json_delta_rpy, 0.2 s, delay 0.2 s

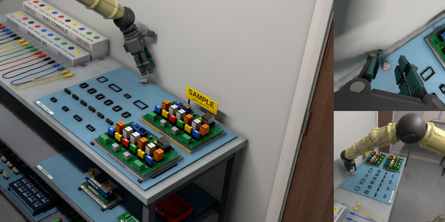R 1001 -262 86, 25 -36 -90, -80 -60 2, 42. Base. Camera -365 -1565 1147, 63 54 -56, 68 -73 6

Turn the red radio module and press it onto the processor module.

{"arm": {"position": {"x": -1.3, "y": -0.7, "z": -14.3}}}
